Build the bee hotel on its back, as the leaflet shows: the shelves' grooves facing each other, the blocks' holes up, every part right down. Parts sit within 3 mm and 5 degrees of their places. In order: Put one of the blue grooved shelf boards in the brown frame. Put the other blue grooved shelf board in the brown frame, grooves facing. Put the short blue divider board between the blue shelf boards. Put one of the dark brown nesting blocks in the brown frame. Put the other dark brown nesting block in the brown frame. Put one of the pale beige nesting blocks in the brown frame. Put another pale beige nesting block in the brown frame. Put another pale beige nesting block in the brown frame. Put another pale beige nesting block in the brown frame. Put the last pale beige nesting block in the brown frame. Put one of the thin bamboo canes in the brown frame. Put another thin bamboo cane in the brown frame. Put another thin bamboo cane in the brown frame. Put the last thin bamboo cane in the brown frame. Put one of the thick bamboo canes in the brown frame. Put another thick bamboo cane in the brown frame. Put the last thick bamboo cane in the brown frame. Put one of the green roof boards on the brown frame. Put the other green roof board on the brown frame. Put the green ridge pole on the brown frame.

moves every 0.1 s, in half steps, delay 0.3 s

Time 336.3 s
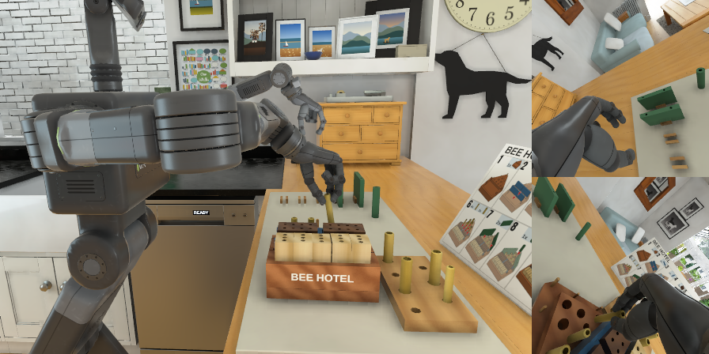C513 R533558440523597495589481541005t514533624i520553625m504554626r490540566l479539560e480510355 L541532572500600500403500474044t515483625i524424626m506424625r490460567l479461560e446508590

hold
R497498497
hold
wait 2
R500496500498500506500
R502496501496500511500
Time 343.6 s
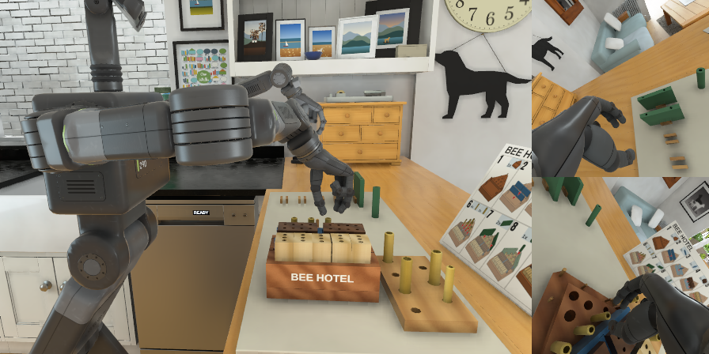C513 R537561439504599489592501540028t515525625i524569626m506568626r490540566l479539560e482507359 L541532572500600500403500474044t515483625i524424626m506424625r490460567l479461560e446508590

R575496416506524500500
R575496416504524499500
R573498415504524499500
R573500415504526499500
R573504415507526498500
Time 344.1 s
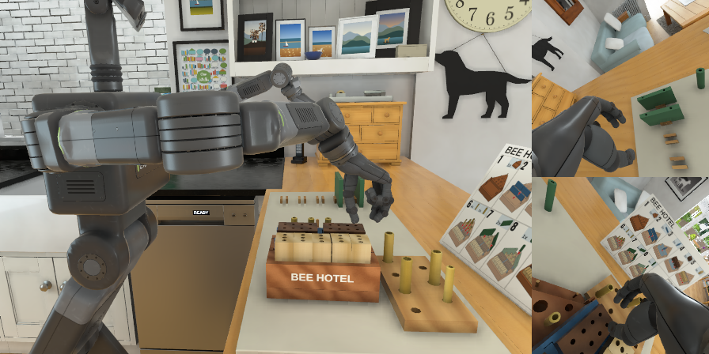C513 R554560420501600494598501522030t515524625i524569626m506569626r490540566l479539560e480509355 L541532572501600500403500474044t515483625i524424626m506424625r490460567l479461560e446508590

R572510417507524498500
R566518422505522498500
R559522430503520499500
R540524453503514499500
R522526474501508498500
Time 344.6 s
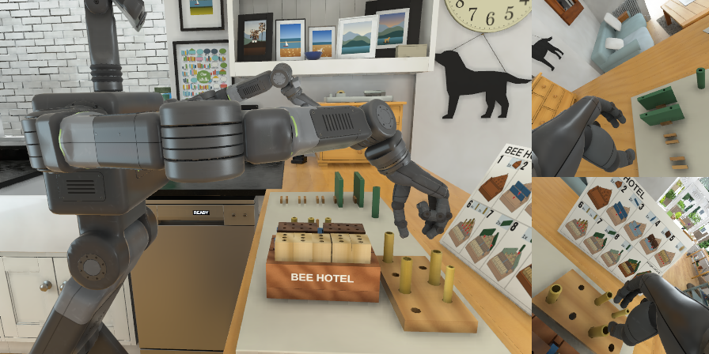C513 R572562401500600499600500501030t515524625i524569626m506569626r490540566l479539560e481512358 L541532572501600500403500474044t515483625i524424626m506424625r490460567l479461560e446508591

R506518489
hold
hold
R496512499
R497528501
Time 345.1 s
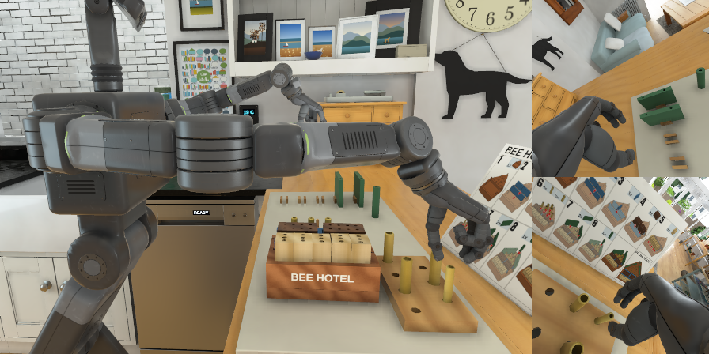C513 R579567392500600500600500493030t515524625i524569626m506569626r490540566l479539560e483515360 L541532572500600500403500474044t515483625i524424626m506424625r490460567l479461560e446508591

R497538501
R497536501
R496522499
hold
R497498497500502500500
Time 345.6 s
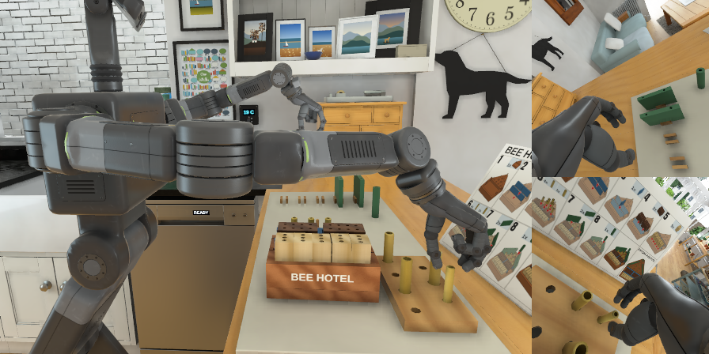C513 R579573393500600500600500493030t515524625i524569626m506569626r490540566l479539560e483518361 L541532572500600500403500474044t515483625i524424626m506424625r490460567l479461560e446508591

hold
hold
hold
Rt501512499i498491500m498489500
hold
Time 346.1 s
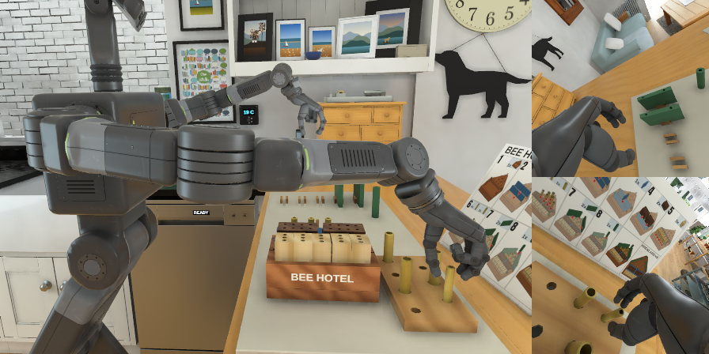C513 R579575393500600499600500492030t515524625i524569626m506569626r490540566l479539560e483519361 L541532572501600500403500474044t515483625i524424626m506424625r490460567l479461560e446508591

Rt501510500i498491500m498489499
Ri499493499
Ri499495500
Rt500503500i499494500m500497500
Rt500505499i499492499m501497500
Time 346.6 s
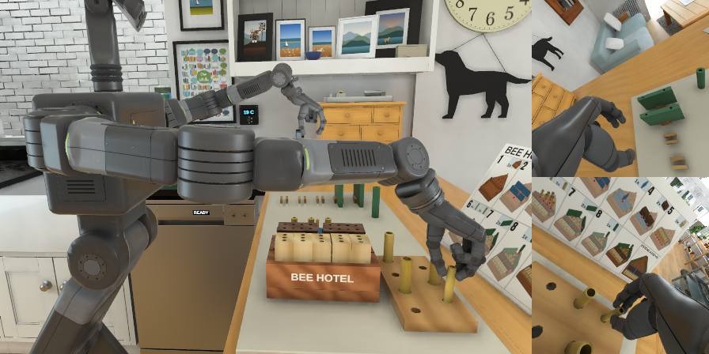C513 R579575393500600500600500492008t516535625i522559626m504557625r490540566l479539560e483519361 L541532572500600500403500474044t515483625i524424626m506424625r490460567l479461560e446508591

Rt500507498i499491498m501496500
Rt500509497i499490496
Rt500511496i500495498m501497499
Rt500513495i501500499m500499498
hold
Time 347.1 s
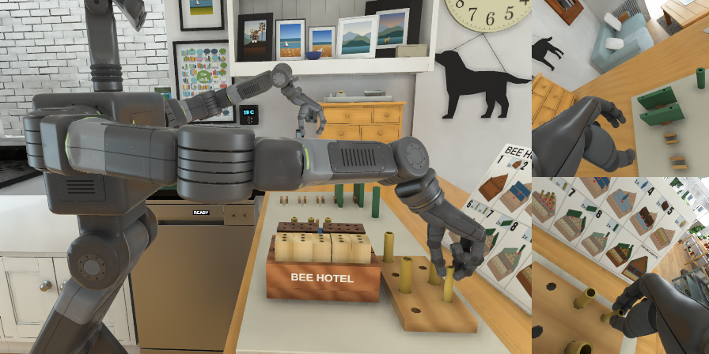C513 R579575393500600500600500492006t515534625i521555626m504555626r490540566l479539560e483518361 L541532572500600500403500474044t515483625i524424626m506424625r490460567l479461560e446508591

hold
R498482499t498500500i499496498m499498499
R498462499t498499502i498494498m499496499
R498430499t497499502i498492497m500494498
R496412501502498501500t499502501i498492497m501494498
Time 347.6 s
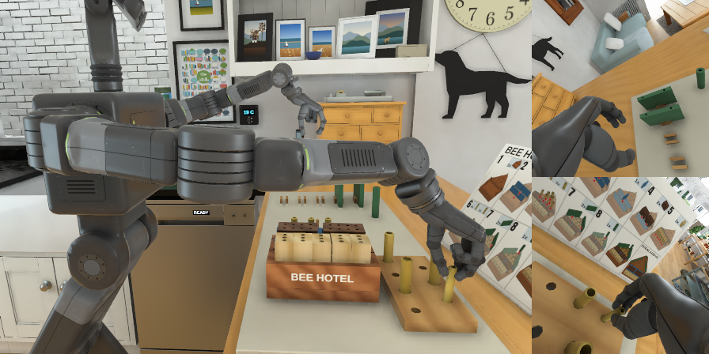C513 R579574393500600499600500492006t515537624i522558626m504558626r490540566l479539560e483518361 L541532572500600500403500474044t515483625i524424626m506424625r490460567l479461560e446508591

R487398512502494501500t500506499i499494498
R475400527500490500500t502511496i500497500m501497499
R460412547500486500500
R448426562500482500500
R437450575500478500500t501506497i502503500m500502499
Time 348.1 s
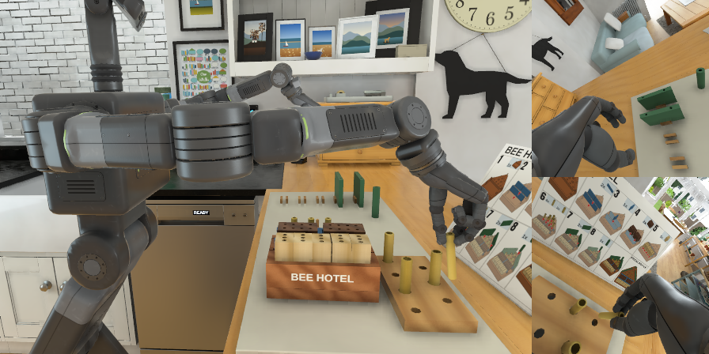C513 R577554395500600500600500495006t513532626i520553625m504554625r490540566l479539560e482509360 L541532572500600500403500474044t515483625i524424626m506424625r490460567l479461560e446508591

R432468582500474500500t501509496i503505500
R429484587500472500500t502511496i504507500
R429494585501474503500t502511497i502503500
R429498587501474503500t501508499i499499500m500494499
R429500587502474501500t499504501i497495500m500491498e505490510
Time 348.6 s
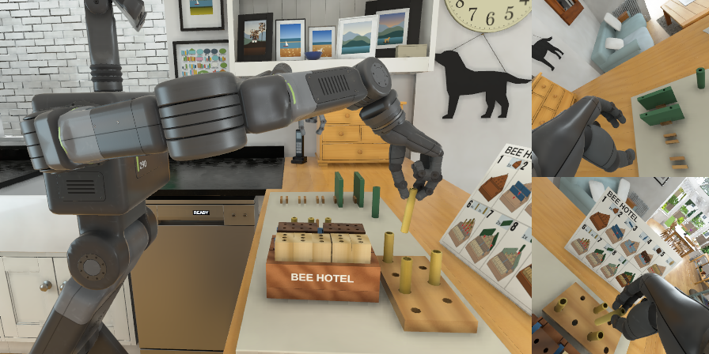C513 R563543414501600500599499514006t515538623i523559626m504559626r490540566l479539560e480503357 L541532572500600500403500474044t515483625i524424626m506424625r490460567l479461560e446508591

R432500584500474500500
R437502575500476500500
R452502557500482500500t498498499i499495498
R468502535502488501500t497497498i499493498
R484502515t497498497i499494498
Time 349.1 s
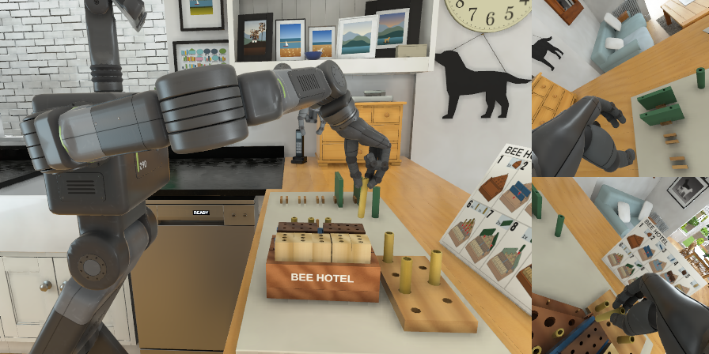C513 R547543435500600499594500534005t516538625i521559626m503557626r490540566l479539560e481502359 L541532572500600500403500474044t515483625i524424626m506424625r490460567l479461560e446508590

Rt497502496
R496498499t499506497i500499500m500498499
Rt500511498
hold
hold
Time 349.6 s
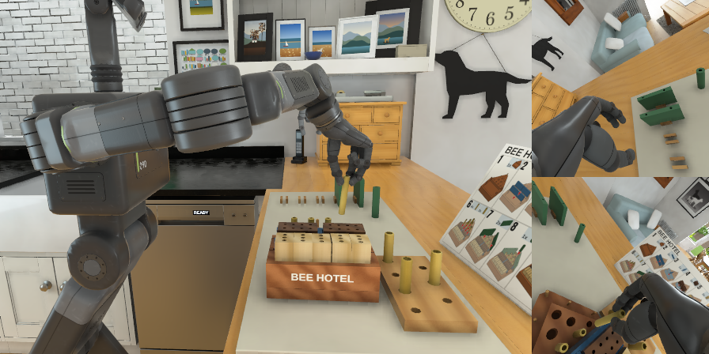C513 R543544440500600500592500539006t514533623i521554625m503554625r490540566l479539560e482502360 L541532572500600500403500474044t515483625i524424626m506424625r490460567l479461560e446508590

hold
R497500497500500494500
R496504499501498485500
R494512500502498477500
R491522501503500473500
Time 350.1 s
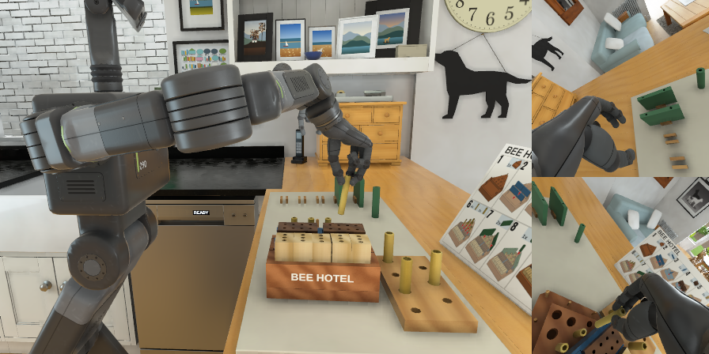C513 R543544440501600500592499539005t514535624i521556626m503556626r490540566l479539560e482502360 L541532572500600500403500474044t515483625i524424626m506424625r490460567l479461560e446508590

R492546499502500482500
R494564498
R498564499
R498552499
R498528499
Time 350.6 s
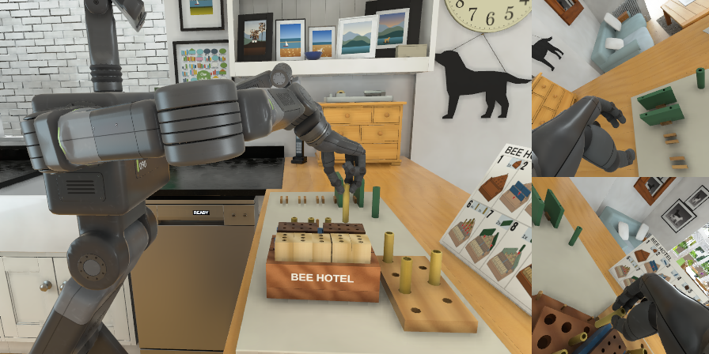C513 R543552440516599502590484540005t514536624i521556626m503556626r490540566l479539560e480508356 L541532572501600500403500474044t515483625i524424626m506424625r490460567l479461560e446508590

R497510497501500498500
hold
hold
hold
hold
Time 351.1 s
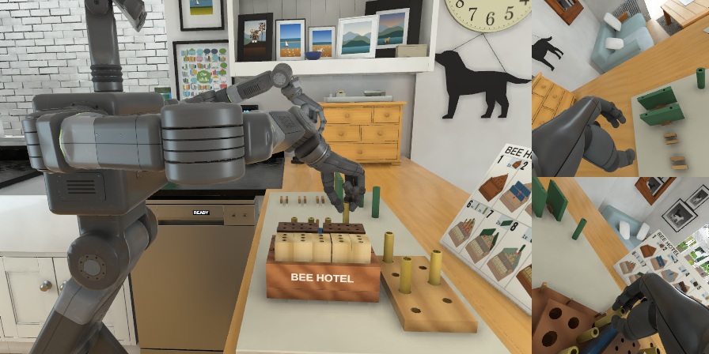C513 R543560440517599502590484540005t514536624i521556626m503556626r490540566l479539560e480512356 L541532572500600500403500474044t515483625i524424626m506424625r490460567l479461560e446508590

R498500499
R496500499499500502500
R497502497
R497502497
R499504497
R499504497
R499504497
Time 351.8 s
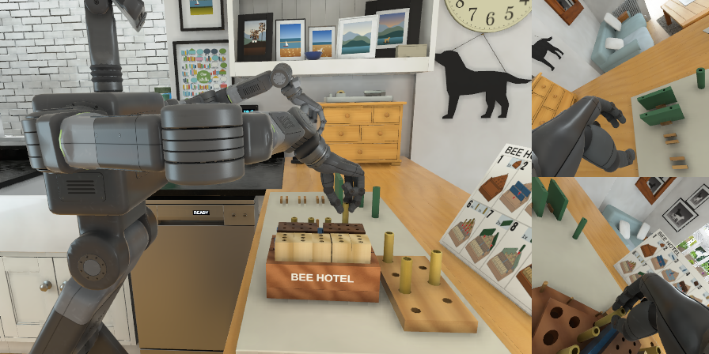C513 R543560440516599501590485540005t514536624i521556626m503556626r490540566l479539560e481512356 L541532572500600500403500474044t515483625i524424626m506424625r490460567l479461560e446508590

hold
R496500499
R496500499
R496502499
R499502497
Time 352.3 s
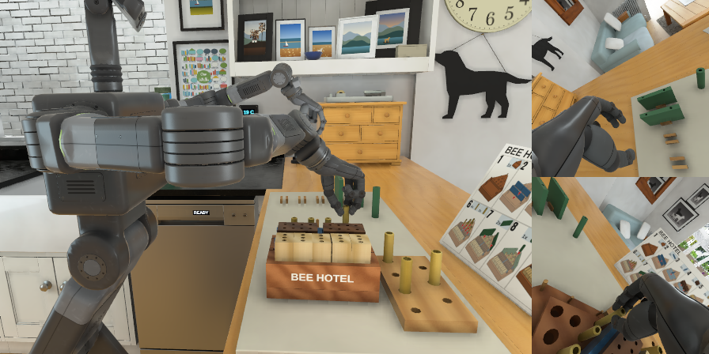C513 R543561440516599501590485540005t514536624i521556626m503556626r490540566l479539560e481512356 L541532572500600500403500474044t515483625i524424626m506424625r490460567l479461560e446508590

R499502497
hold
R496502499
hold
R496504499
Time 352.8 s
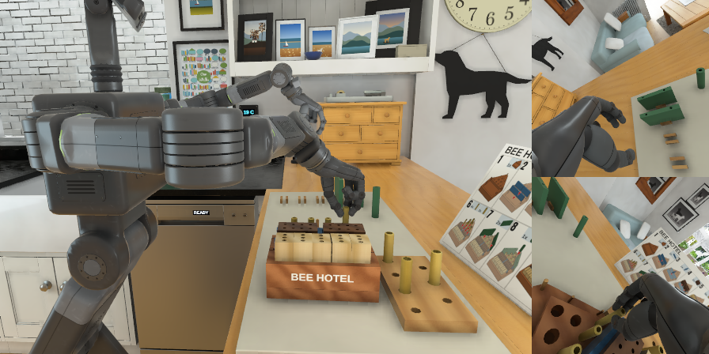C513 R543562440516599501590485540005t514536624i521556626m503556626r490540566l479539560e481513356 L541532572500600500403500474044t515483625i524424626m506424625r490460567l479461560e446508590

R499506497
R499510497
R499510497
R498512499
R498510499
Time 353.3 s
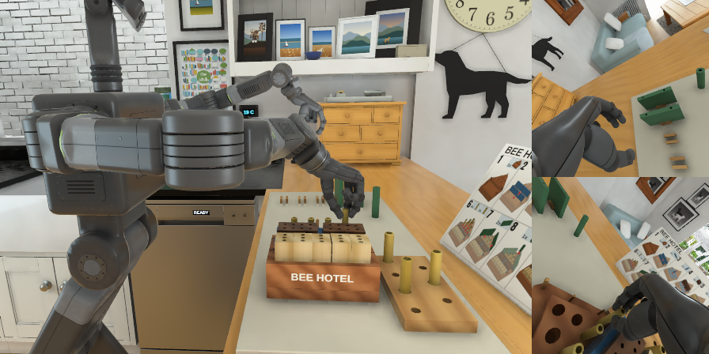C513 R543564440516599501590485540005t514536624i521556626m503556626r490540566l479539560e481514356 L541532572501600500403500474044t515483625i524424626m506424625r490460567l479461560e446508590

R496510499
R497510497
R497512497
R499512497
R499510497
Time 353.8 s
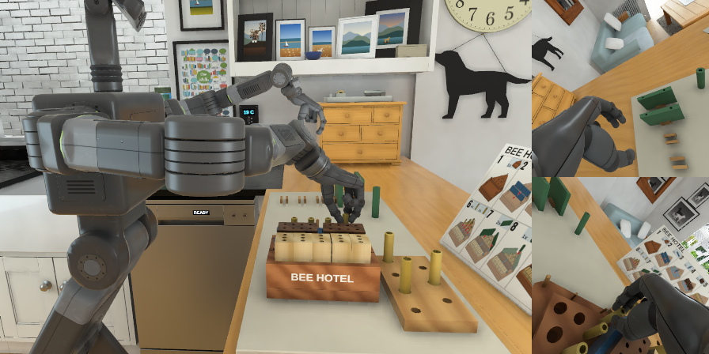C513 R543567440516599501590485540005t514536624i521556626m503556626r490540566l479539560e481516357 L541532572500600500403500474044t515483625i524424626m506424625r490460567l479461560e446508590

hold
hold
Rt500504499i500498500m500498499
R499498497t500501500i500499500m500499500
Rt500499500i500501500m500501500
Rt500498500i500502500m500502500
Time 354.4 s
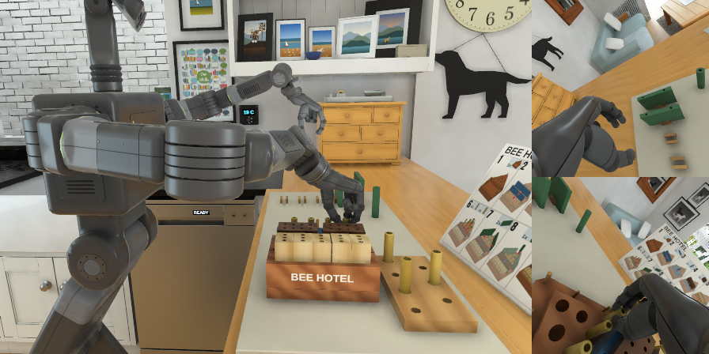C513 R543569440516599501590485540006t514535624i521556626m503556626r490540566l479539560e481517357 L541532572501600500403500474044t515483625i524424626m506424625r490460567l479461560e446508590

Rt500498500i499503500m500502500
Rt500497500i499503500m500503500
R496498499t500494500i500508499m500507499
R496496499t501495500i502507499m502506499
R496482499t501498501i503505500
R499466497m503502500
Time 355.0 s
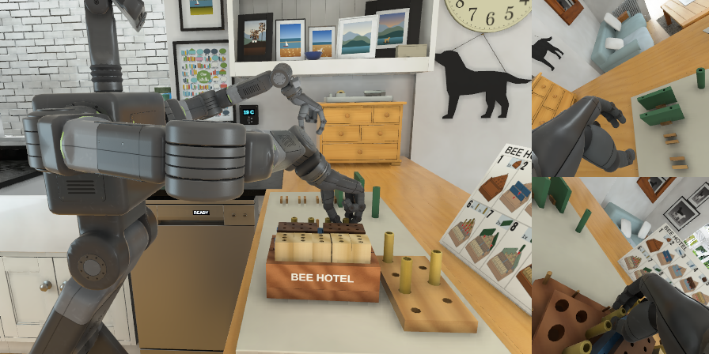C513 R543569440516599501590485540014t514531624i520560626m503561626r490540566l479539560e481517357 L541532572500600500403500474044t515483625i524424626m506424625r490460567l479461560e446508590

R499456497t501500500
R497460497
R496474499502500501500
hold
hold
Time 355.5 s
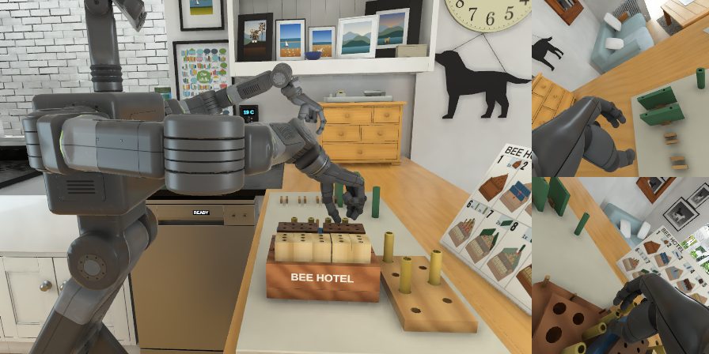C513 R543563440516599501590485540022t515529624i523565626m506565625r490540566l479539560e481513356 L541532572500600500403500474044t515483625i524424626m506424625r490460567l479461560e446508590

R499498497
hold
R501494492500502500500t500494500i500506499m500506500
R507490479499506502500t500493500i500507499m500507500
R521488459499514504500
R534488436500522506500
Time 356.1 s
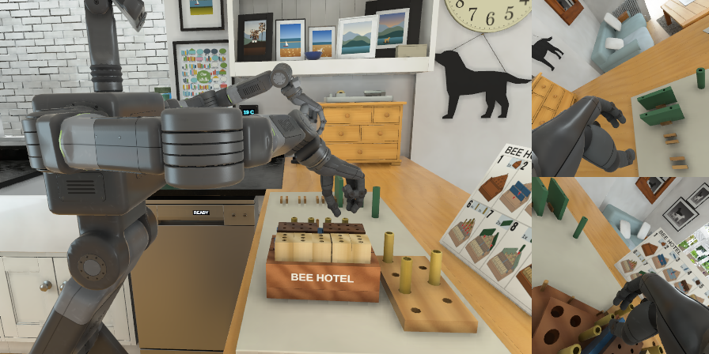C513 R543561440515599502591485539024t515527624i523566626m506567625r490540566l479539560e480513356 L541532572500600500403500474044t515483625i524424626m506424625r490460567l479461560e446508590

R542490417501530509500
R548494407500534511500
R552498402502534513500
R553502398502536511500
R549512403503534510500
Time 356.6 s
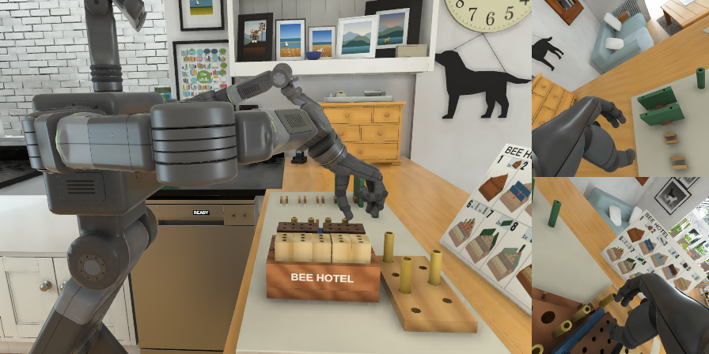C513 R551559425509600499597491522036t515522624i523572625m506572625r490540566l479539560e478511353 L541532572501600500403500474044t515483625i524424626m506424625r490460567l479461560e446508590

R544524414501530509500
R532532433502524507500
R519534460501514504500
R509526482
R502512494500502500500
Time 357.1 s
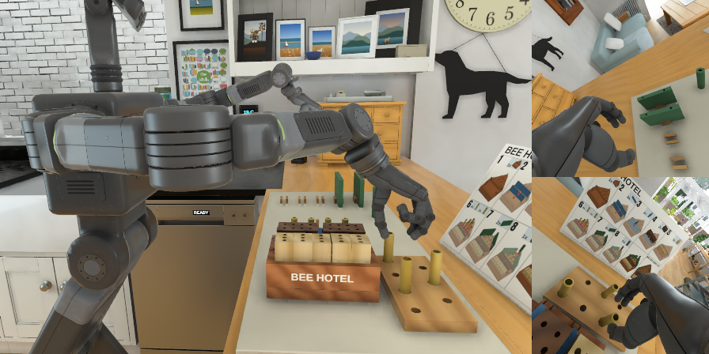C513 R562564403500600500600500495036t515522624i523572625m506572625r490540566l479539560e477513352 L541532572500600500403500474044t515483625i524424626m506424625r490460567l479461560e446508590

hold
hold
R496514501
R496528501
R496538501
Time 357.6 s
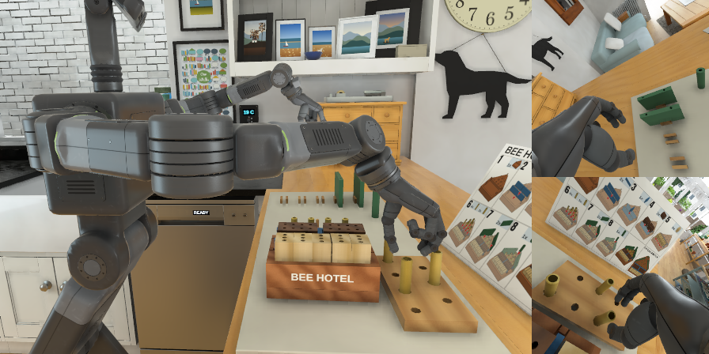C513 R564567401499600501600501492036t515522624i523572625m506572625r490540566l479539560e478514352 L541532572501600500403500474044t515483625i524424626m506424625r490460567l479461560e446508591

R498534499501500498500
R498522499
hold
hold
Rt501506500i498492500m498492500
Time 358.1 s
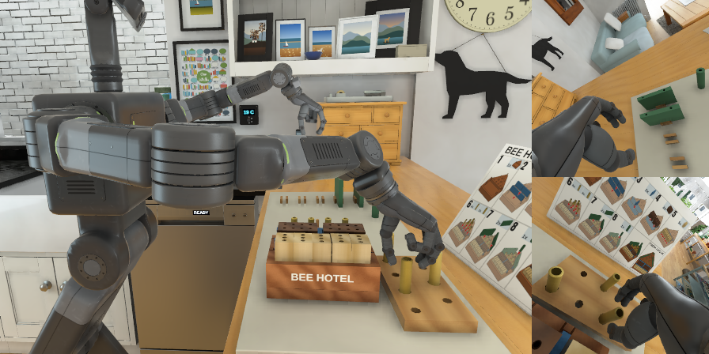C513 R564575402500600500600500492036t515522624i523572625m506572625r490540566l479539560e478518352 L541532572500600500403500474044t515483625i524424626m506424625r490460567l479461560e446508590

Rt501512501i498491501m498490501
Ri498491501m498489501
Ri499492500m500492500
Rm500495499
Rt500503499i500495499m500495498
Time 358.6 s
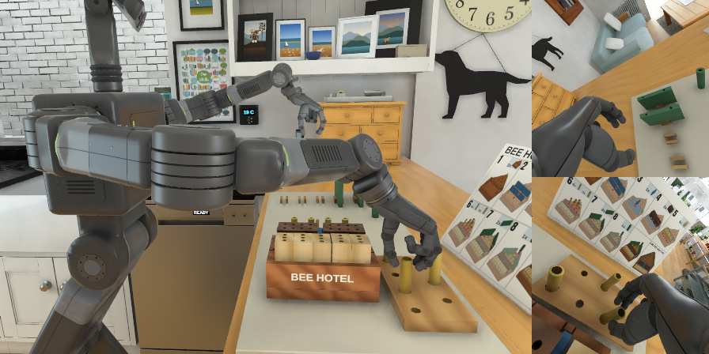C513 R564575402500600501600500492018t516531625i521564626m504563626r490540566l479539560e478518352 L541532572501600500403500474044t515483625i524424626m506424625r490460567l479461560e446508590

Rt500506498i500493499m500494498
Rt500509497i500491498m500493497
Rt500511496i500490498
Rt501514495i499491497m501494497
Rt501517495m501495497
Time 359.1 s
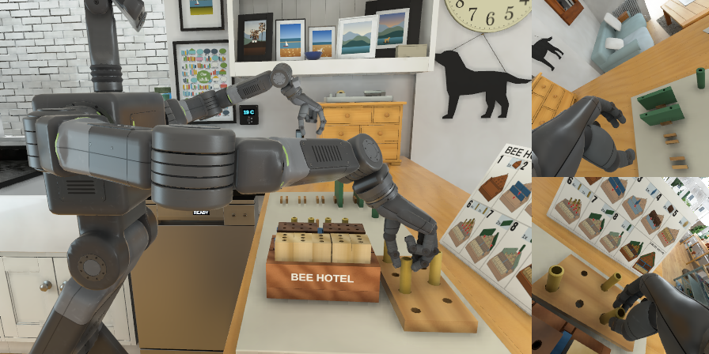C513 R564575402500600501600500492012t516531625i521558626m504558625r490540566l479539560e478518352 L541532572500600500403500474044t515483625i524424626m506424625r490460567l479461560e446508590

hold
hold
R497482497e500486500
R497462497
R498430499t498503500i500500499m500499500
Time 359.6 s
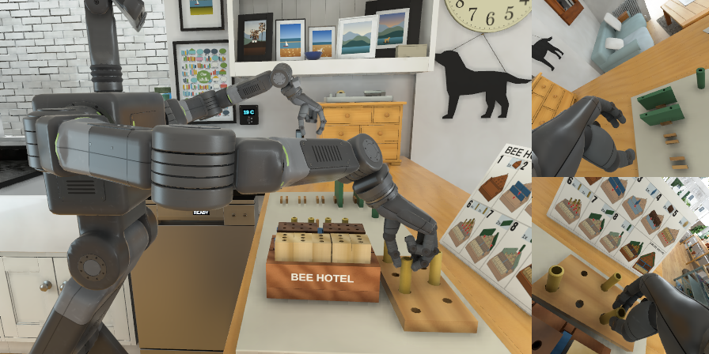C513 R564575402500600501600500492011t516532624i521558626m504559625r490540566l479539560e478518352 L541532572500600500403500474044t515483625i524424626m506424625r490460567l479461560e446508590

R495412502t498504500
R486396516500498500500t498506499i499500498
R470398532500496500500t499509498i499498498m500497500
R454410552500492500500t500511497i499496498m501495499
R442428566500490500500t501512496i499494499m501493498
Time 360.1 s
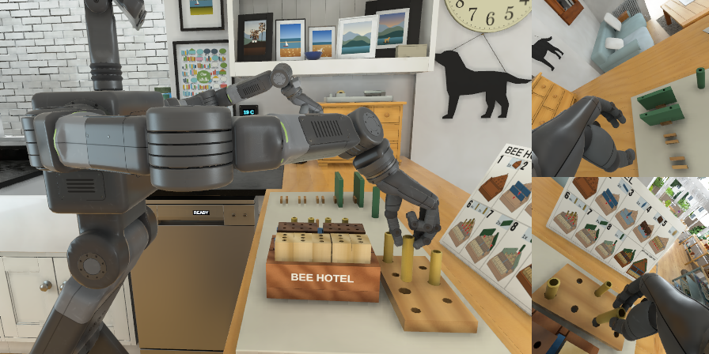C513 R562556403500600501600500493013t514532625i521560625m504560626r490540566l479539560e477510352 L541532572500600500403500474044t515483625i524424626m506424625r490460567l479461560e446507591

R434452578499490502500
R429470585499488502500
R427486586500488500500t499502499i501497500m500497498
R426494588500488500500t500503499i501496500m500496496
R426498588500488500500t500505499i502494500m500495496
